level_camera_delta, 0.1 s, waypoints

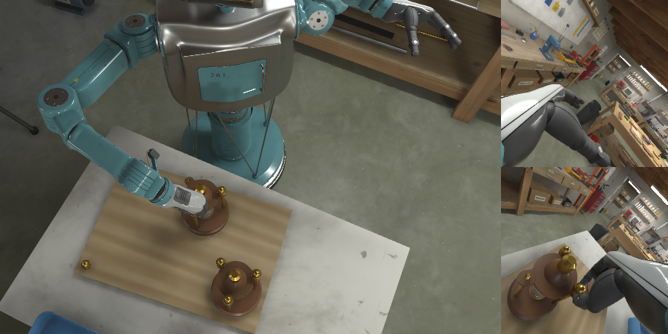R -141 1267 454, -1 100 0, 97 1 -23, 9, tips 14 30 124, 16 64 125, 7 45 64. L 409 937 720, 37 15 -92, -89 -23 -40, 96, tips 15 12 123, 21 -106 124, 4 -106 125. Camera 1437, 0 91 42, 100 0 0

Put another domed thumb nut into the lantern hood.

R501499500500545499491t503512497i501490497m500500499 L500500500500498500500
